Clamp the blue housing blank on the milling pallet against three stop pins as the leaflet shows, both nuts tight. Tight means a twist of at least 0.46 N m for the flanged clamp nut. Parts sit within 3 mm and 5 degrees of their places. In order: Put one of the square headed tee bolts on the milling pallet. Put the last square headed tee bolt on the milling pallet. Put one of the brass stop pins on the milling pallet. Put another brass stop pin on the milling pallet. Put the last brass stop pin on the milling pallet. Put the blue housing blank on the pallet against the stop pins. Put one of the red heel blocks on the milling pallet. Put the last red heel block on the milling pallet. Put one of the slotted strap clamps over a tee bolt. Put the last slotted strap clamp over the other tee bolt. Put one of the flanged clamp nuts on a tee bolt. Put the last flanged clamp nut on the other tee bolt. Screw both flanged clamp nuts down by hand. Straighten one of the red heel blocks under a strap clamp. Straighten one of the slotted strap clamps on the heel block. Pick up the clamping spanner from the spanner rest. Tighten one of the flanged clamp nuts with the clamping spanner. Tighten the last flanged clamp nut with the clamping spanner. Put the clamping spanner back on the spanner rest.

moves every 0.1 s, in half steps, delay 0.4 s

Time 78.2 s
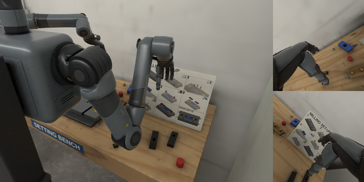C529 R531590434500600500537500593096t517487622i529606624m506607625r482607621e492614371 L443591517501600500463500407096t517513622i529394623m506393625r482393621e345535480

hold
R500494500 L500494500
R500482500e500482500 L500480500e500482500
R500464500e499464498 L500464500e500464500
R499452498e502454501 L499452498e500454500
R499450498e506456507 L499450498e500456500
R500454500e503458503 L500454500e500458500
R500458500e501458502 L500460500e500458500
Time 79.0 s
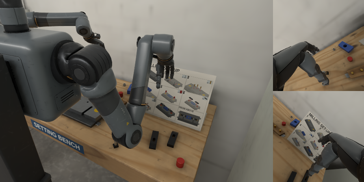C529 R531586434500600500537501593096t517487622i529606624m506607625r482607621e493610372 L443586517501600500463500407096t517513622i529394623m506393625r482393621e345531480

R500466500e495462497 L500466500e500460500
R500476500e491468490 L500476500e500468500
hold
hold
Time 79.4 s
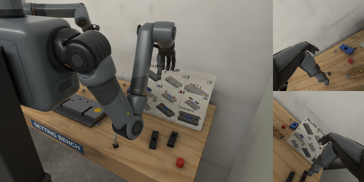C529 R531576434500600500537500593096t517487622i529606624m506607625r482607621e494600372 L443576517501600500463500407096t517513622i529394623m506393625r482393621e345521480

hold
hold
hold
hold
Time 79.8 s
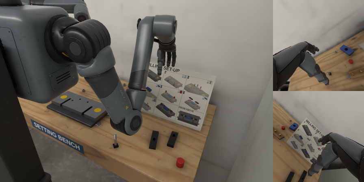C529 R531573434500600500537500593096t517487622i529606623m506607625r482607621e492596371 L443574516501600499463500407096t517513622i529394623m506393625r482393621e345517480

L502500493497498497500
L510502485491496490500
L520506476483494484500
L528508465475492478500e496506499
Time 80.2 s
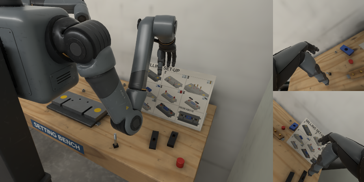C529 R531573434500600500537500593096t517487622i529606623m506607625r482607621e493596371 L443574517501600500463500407096t517513622i529394623m506393625r482393621e345517480

L535506455469488471500e496506499
L541500447461482465500e496510499
L548494441454478461500e498516501
L553484439444472456500e496520499
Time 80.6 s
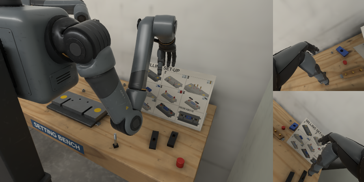C529 R531573434500600500537500593096t517487622i529606623m506607625r482607621e493597371 L447575511512599488467492406096t517513622i529394623m506393625r482393621e345519480

L554472441434468452500e491524496
L554460447426460450500e489524499
L554444462419454450500e493526498
L548434478412450452500e491528496
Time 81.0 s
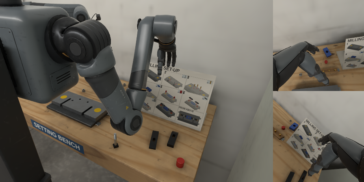C529 R531572434500600500537500593096t517487622i529606623m506607625r482607621e492596371 L459572498543581461477468408096t517513622i529394623m506393625r482393621e344522480

L541428499403444452500e488528495
L532428524396440455500e490532494
L519434551386436455500e485534492
L505448576382434456500e487534491
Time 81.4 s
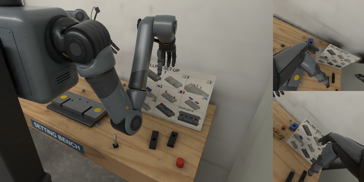C529 R531573434500600500537501593096t517487622i529606623m506607625r482607621e493596371 L472559489580529448485425435096t517513622i529394623m506393625r482393621e342527479

L490468596377432460500e485534490
L474494613373432463500e487534489
L461522619374432465500e487532489
L448546617374432467500
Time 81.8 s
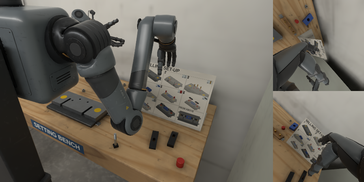C529 R531573434500600500537500593096t517487622i529606623m506607625r482607621e492596371 L477543500596471494471404501096t517513622i529394623m506393625r482393621e340534478

L438568605379432468500
L430586592381432469500
L429602574386434472500
L428610554393434476500e491518490
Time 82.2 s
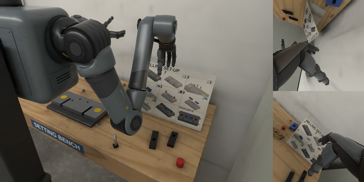C529 R531573434500600500537501593096t517487622i529606623m506607625r482607621e493597371 L469547528571480567434447554096t517513622i529394623m506393625r482393621e337540476

L428616531398436479500e491520490
L432616509403438482500e491518490
L436608493411440486500
L445594482420446489500
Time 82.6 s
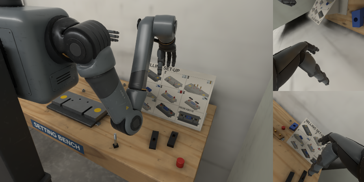C529 R531572434500600500537500593096t517487622i529606623m506607625r482607621e493596371 L452570545531541586405507531096t517513622i529394623m506393625r482393621e335544474

L452578476431452492500
L459562472441456496500
L466546474449462498500
L475530478460468499500e499492502
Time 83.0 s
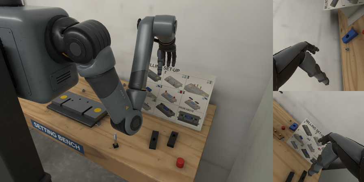C529 R531573434500600500537500593096t517487622i529606623m506607625r482607621e493596371 L437596543508587549405522477096t517513622i529394623m506393625r482393621e333547472

L480520481469476500500
L485512485477482500500
L491508490484488500500
L496504495492494502500
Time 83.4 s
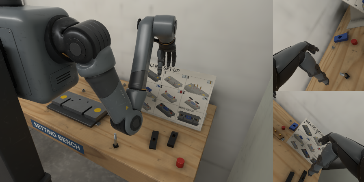C529 R531573434500600500537500593096t517487622i529606623m506607625r482607621e493596371 L429607536501599513418508444096t517513622i529394623m506393625r482393621e332547471

L499500498
L500500500500500500500
hold
hold
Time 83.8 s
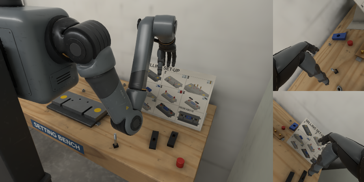C529 R531573434500600500537500593096t517487622i529606623m506607625r482607621e493596371 L427609534500600500424500435096t517513622i529394623m506393625r482393621e332547472

hold
Lr500505501
Lr502527499
Lr505559478
Lr504559453
Lr502536452
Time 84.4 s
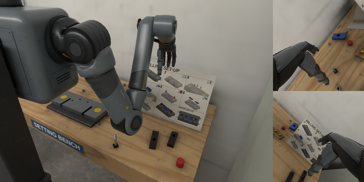C529 R531573434500600500537500593096t517487622i529606623m506607625r482607621e493596371 L427609534500600500424500435096t517513622i529394623m506393625r482394621e332547472

Lr500510470
hold
Lr500500494
R493504506500496500500 L500508500t500496501i500504501m500504500
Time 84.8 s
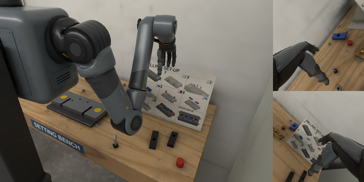C529 R531573434500600500537500593096t517487622i529606623m506607625r482607621e493596371 L427609534500600500424500435096t517513622i529394623m506393625r487459581e332547472

R483514521500484500500 L500530500t500490502i499509501m500510500
R470526542500470500500 L498556499t500489501i499511501m500512500
R457536560500458500500 L498580501t500488501i499512500m500512500
R447542571500450500500 L501586502t500488500i499512500m500512500
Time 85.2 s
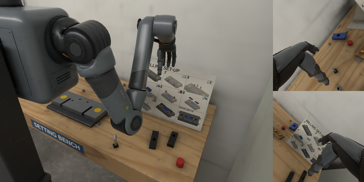C529 R530573434500600500536500593096t517487622i529606623m506607625r482607621e492597371 L427610534500600500424500435096t517512622i529395624m506394625r487460568e333547472

R445546576500448500500 L500572500t500488500i499511500m500512500
R445546578502446499500 L499548498t500488500i499512500m500512500
R445546576502446501500 L499522498t500489500i499512500m500512500
R443546576502446501500 Lt500490500i499512500m500512500
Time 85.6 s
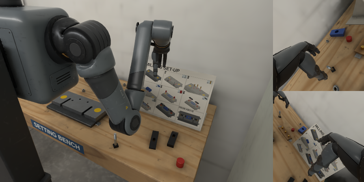C529 R522580446500600499508501600096t517487622i529606623m506607625r482607621e491597372 L427625534500600500424500435071t517498624i527410625m506409625r487460567e336555470

R443544576502446499500e506490542 Lt500491500i499507500m500511500
R445544578502446499500e506486550 Lt500491500i499506500m500505500
R446546575500446500500 Lt500498500m500504500
R451542570500452500500 Lt500497500
